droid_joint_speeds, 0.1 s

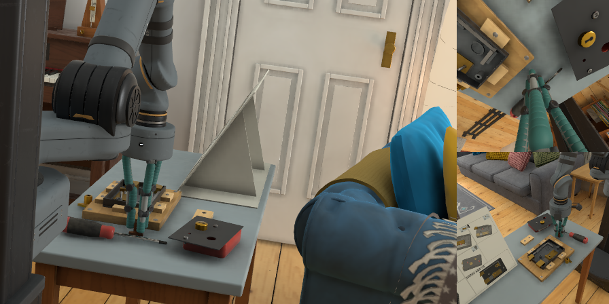R joints 47 -44 36 124 -6 24 -9, 475 -129 24, -1 0 -100, -1 -100 0, 15. Torso joints 676. Camera -883 -416 529, 97 9 -24, 13 -98 12

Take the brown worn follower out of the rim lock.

[0.00, 0.00, 0.00, 0.00, 0.00, 0.00, 0.00, 0.79, 0.000]
